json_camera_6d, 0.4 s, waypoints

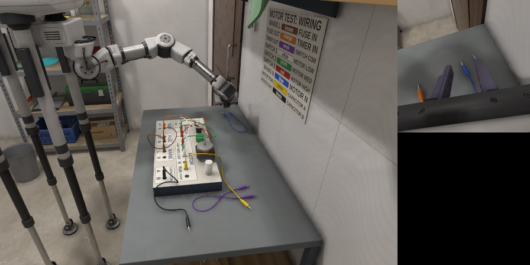R 144 -157 1364, 8 14 99, 100 -6 -7, 40. Base. Camera 636, -1 -87 -50
{"arm": {"position": [0.144, -0.157, 1.364], "rotation": [-0.053, -0.989, 0.140, 0.996, -0.063, -0.068], "gripper": 0.040}, "base": [0.000, 0.000, 0.000]}

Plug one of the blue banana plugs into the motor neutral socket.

{"arm": {"position": [0.149, -0.139, 1.381], "rotation": [0.013, -0.993, 0.114, 0.998, 0.006, -0.064], "gripper": 0.040}, "base": [0.000, 0.000, 0.000]}
